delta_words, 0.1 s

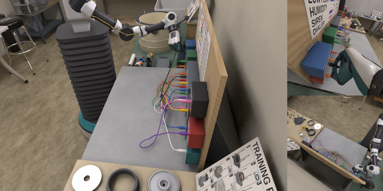R 216 628 1181, 40 91 -13, -27 -2 -96, 2, tips 17 34 107, 18 56 109, 7 46 63, -10 43 55, -22 42 50. Base. Camera 1583, -3 64 77, 100 5 0

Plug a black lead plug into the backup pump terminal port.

R right 7 up 2 tipaway 0 close 2t504519488i505478483m500500500r500500500l500500500 B500500500
